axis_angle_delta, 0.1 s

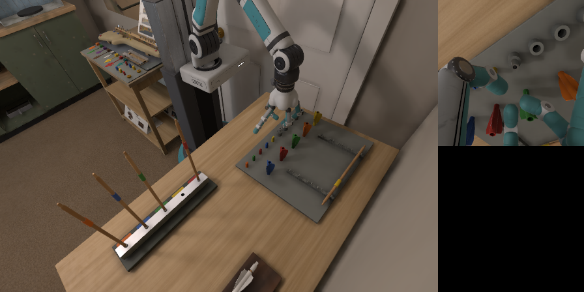R 551 -112 98, 3 -3 -100, 100 -2 3, 22, tips 0 -19 133, 112 -36 130, 11 15 133, -11 16 133, -113 -36 129. Base. Camera 837 -693 718, -49 42 -76, 74 66 -11

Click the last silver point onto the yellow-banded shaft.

position: -0.4 1.2 -2.0; rotation: 0.68 0.56 -0.47 3.2; gripper: 2.2; thumb: 0.0 0.0 0.0; index: 0.0 0.0 0.0; middle: 0.0 0.0 0.0; ring: 0.0 0.0 0.0; little: 0.1 0.0 0.0
base: 0.0 0.0 0.0
